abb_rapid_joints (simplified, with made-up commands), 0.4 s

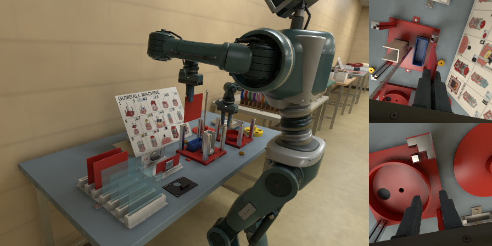R joints 64 59 -94 106 -112 69 -38, 396 -280 806, 1 0 -100, 100 0 1, 28. L joints 94 21 -97 97 94 -83 -14, 434 31 989, -1 -1 -100, 100 -1 -1, 3. Torso joints 432. Base. Camera -232 909 1255, 58 -74 -33, -77 -63 6
T_ROB_R: MoveAbsJ [64.1,59.3,-94.3,106.4,-111.8,68.7,-37.9], v10, fine, tool0;
T_ROB_R: g_MoveTo 27.6;
T_ROB_L: MoveAbsJ [94.3,20.6,-97.0,97.4,94.0,-83.5,-14.1], v10, fine, tool0;
T_ROB_L: g_MoveTo 2.7;
Set_torso [431.7];
Set_base [0.0,0.0,0.0];

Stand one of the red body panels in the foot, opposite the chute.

T_ROB_R: MoveAbsJ [64.3,59.4,-94.3,106.6,-111.7,68.8,-37.9], v10, fine, tool0;
T_ROB_L: MoveAbsJ [92.9,20.7,-98.4,97.2,92.5,-81.6,-14.3], v50, fine, tool0;
T_ROB_L: g_MoveTo 0.0;
Set_torso [430.6];
